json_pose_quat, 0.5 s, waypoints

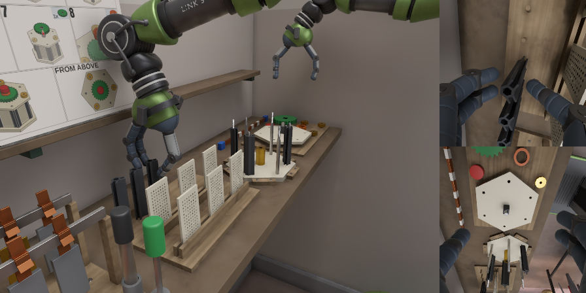R 514 -156 202, -6 20 -98, -96 -28 0, 100, tips 0 -59 145, 12 58 147, -12 57 146. L 563 414 101, 22 2 -98, -97 -11 -22, 31, tips 0 25 146, 12 -24 146, -12 -24 147. Base. Camera 134 777 351, 55 -75 -36, -81 -58 -3
{"right": {"position": [0.514, -0.156, 0.202], "rotation": [0.064, -0.794, 0.598, 0.086], "gripper": 0.100, "thumb": [0.000, -0.059, 0.145], "index": [0.012, 0.058, 0.147], "middle": [-0.012, 0.057, 0.146]}, "left": {"position": [0.563, 0.414, 0.101], "rotation": [0.080, -0.742, 0.661, -0.076], "gripper": 0.031, "thumb": [0.000, 0.025, 0.146], "index": [0.012, -0.024, 0.146], "middle": [-0.012, -0.024, 0.147]}, "base": [0.000, 0.000, 0.000]}

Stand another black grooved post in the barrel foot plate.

{"right": {"position": [0.514, -0.157, 0.202], "rotation": [0.064, -0.794, 0.598, 0.087], "thumb": [0.000, -0.058, 0.145], "index": [0.012, 0.058, 0.146], "middle": [-0.012, 0.058, 0.146]}, "left": {"rotation": [0.081, -0.742, 0.661, -0.075], "gripper": 0.021, "thumb": [0.000, 0.019, 0.146], "index": [0.012, -0.020, 0.147], "middle": [-0.012, -0.019, 0.147]}}
